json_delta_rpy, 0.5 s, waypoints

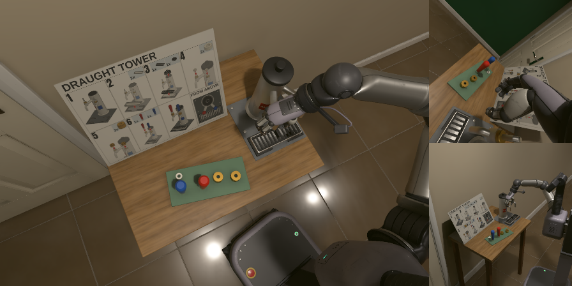R 459 -46 1032, 0 -1 -100, 40 91 -1, 34, tips 13 16 105, 20 63 105, 6 63 106, -8 34 55. Base. Camera 371 255 1668, 21 -24 -95, -60 -80 7

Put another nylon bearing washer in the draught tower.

{"arm": {"position": {"x": 68.0, "y": 170.6, "z": -114.9}, "rotation": {"roll": 0.6, "pitch": -0.1, "yaw": 9.1}, "grip": 0.40, "thumb": {"thumb_x": 0.0, "thumb_y": 1.0, "thumb_z": 0.0}, "index": {"index_x": 0.0, "index_y": -1.2, "index_z": 0.0}, "middle": {"middle_x": 0.0, "middle_y": -1.3, "middle_z": 0.0}, "ring": {"ring_x": 0.0, "ring_y": 0.0, "ring_z": 0.1}}}
